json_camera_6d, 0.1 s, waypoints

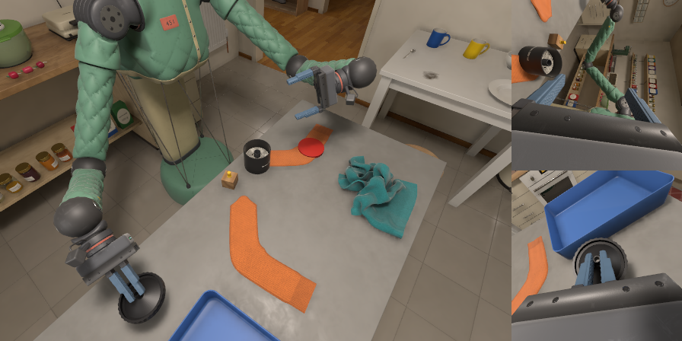R -270 273 566, 57 82 5, -78 56 -29, 13. L 120 -214 763, -93 37 4, -30 -68 -67, 110. Camera 729, 0 -62 -78
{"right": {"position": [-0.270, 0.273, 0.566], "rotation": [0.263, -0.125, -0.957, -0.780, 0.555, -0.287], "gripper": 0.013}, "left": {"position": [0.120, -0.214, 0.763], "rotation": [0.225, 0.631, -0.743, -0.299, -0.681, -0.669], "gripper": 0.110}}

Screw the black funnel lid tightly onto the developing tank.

{"right": {"position": [-0.219, 0.184, 0.596], "rotation": [0.053, -0.210, -0.976, -0.661, 0.725, -0.192], "gripper": 0.000}, "left": {"position": [0.108, -0.193, 0.746], "rotation": [0.212, 0.840, -0.500, -0.164, -0.474, -0.865], "gripper": 0.110}}
